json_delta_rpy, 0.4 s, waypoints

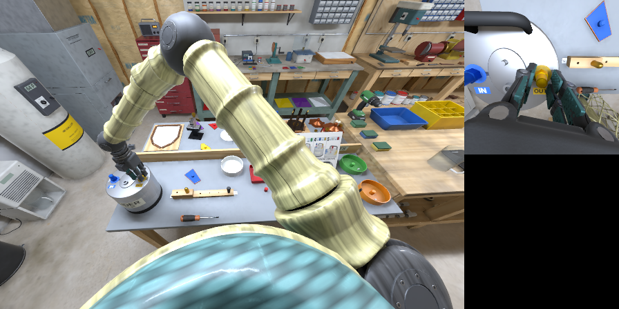R 690 256 225, 1 0 -100, -54 -84 0, 30. Base. Head -20 48. Camera 124 -27 860, 63 -23 -74, -34 -94 0

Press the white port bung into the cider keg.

{"arm": {"position": {"x": 0.1, "y": 0.1, "z": 7.8}, "rotation": {"roll": 0.1, "pitch": 0.0, "yaw": 0.0}}, "head": {"pan": 0.1, "tilt": -0.1}}
